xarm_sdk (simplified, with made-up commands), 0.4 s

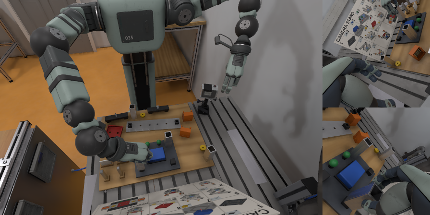R 605 -68 114, 0 0 -100, 0 100 0, 21, tips 13 23 104, 20 56 105, 5 57 105, -8 36 47. L 434 295 225, 1 1 -100, -87 50 -1, 45, tips 13 -10 104, 20 -68 105, 5 -68 105, -8 -34 56. Base. Camera 845 -40 635, -65 13 -75, 20 98 0
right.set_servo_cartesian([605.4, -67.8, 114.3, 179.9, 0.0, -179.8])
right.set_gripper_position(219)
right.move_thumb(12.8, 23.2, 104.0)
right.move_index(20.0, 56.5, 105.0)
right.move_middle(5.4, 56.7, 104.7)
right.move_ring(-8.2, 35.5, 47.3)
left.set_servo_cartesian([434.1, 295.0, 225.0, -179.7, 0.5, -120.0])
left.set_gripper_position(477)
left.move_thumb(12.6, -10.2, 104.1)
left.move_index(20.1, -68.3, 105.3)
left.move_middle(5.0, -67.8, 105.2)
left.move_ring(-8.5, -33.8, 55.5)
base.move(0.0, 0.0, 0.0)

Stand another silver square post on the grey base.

right.set_servo_cartesian([606.5, -67.2, 107.4, 180.0, 0.1, -179.9])
right.set_gripper_position(67)
right.move_thumb(14.7, 41.0, 98.0)
right.move_index(18.8, 46.9, 102.1)
right.move_middle(5.0, 48.0, 101.5)
right.move_ring(-8.2, 35.5, 47.2)
left.set_servo_cartesian([434.0, 295.1, 224.8, -179.7, 0.5, -120.0])
left.set_gripper_position(471)
left.move_thumb(12.6, -10.4, 104.1)
left.move_index(19.7, -67.5, 105.3)
left.move_middle(4.9, -67.7, 105.2)
left.move_ring(-8.5, -33.8, 55.6)
